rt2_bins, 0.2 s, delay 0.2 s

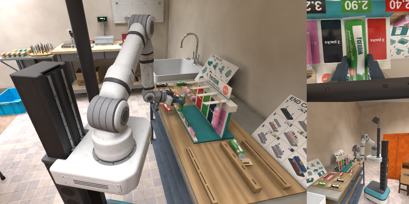R 302 491 971, 86 41 -31, -44 90 -3, 36. Base. Camera 289 -429 1491, -15 85 -51, 98 18 -1

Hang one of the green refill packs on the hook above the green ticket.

0 138 132 127 132 123 122 178 128 128 128
